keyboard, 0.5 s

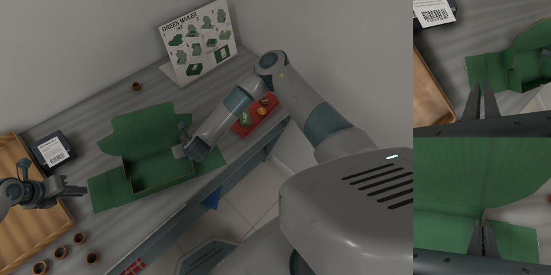R -35 919 513, -22 85 48, 91 0 41, 2. L -368 854 287, 34 88 33, 83 -45 34, 9. Base. Camera 961, 6 85 52, 100 -7 0

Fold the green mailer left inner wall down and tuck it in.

R> d5 w2 k2 j8 x2 L> a5 f59 s3 k2 e1 l6
